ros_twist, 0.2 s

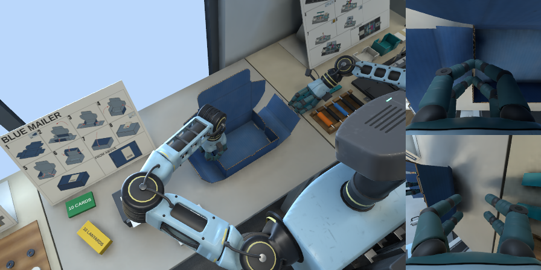R 444 -269 833, 12 70 -70, 1 -71 -71, 39, tips 18 -28 131, 19 28 131, -19 28 131, -19 -28 131. L 440 118 853, 2 0 -100, 2 -100 0, 0, tips 18 7 130, 19 -2 130, -19 -6 132, -19 3 131. Base. Camera 22 344 1752, 48 -22 -85, -51 -86 -6

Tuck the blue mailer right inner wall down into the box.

right_twist: {linear: {x: 0.000, y: 0.204, z: 0.130}, angular: {x: 0.01, y: -0.04, z: -0.07}}
right_gripper: {position: 0.040}
right_thumb: {thumb_x: 0.000, thumb_y: 0.000, thumb_z: 0.000}
right_index: {index_x: 0.000, index_y: 0.000, index_z: 0.000}
right_middle: {middle_x: 0.000, middle_y: 0.000, middle_z: 0.000}
right_ring: {ring_x: 0.000, ring_y: 0.000, ring_z: 0.000}
left_twist: {linear: {x: 0.000, y: 0.000, z: 0.000}, angular: {x: 0.00, y: 0.00, z: 0.00}}
left_gripper: {position: 0.000}
left_thumb: {thumb_x: 0.000, thumb_y: 0.000, thumb_z: 0.000}
left_index: {index_x: 0.000, index_y: 0.000, index_z: 0.000}
left_middle: {middle_x: 0.000, middle_y: 0.000, middle_z: 0.000}
left_ring: {ring_x: 0.000, ring_y: 0.000, ring_z: 0.000}
cmd_vel: {linear: {x: 0.000, y: 0.000}, angular: {z: 0.00}}
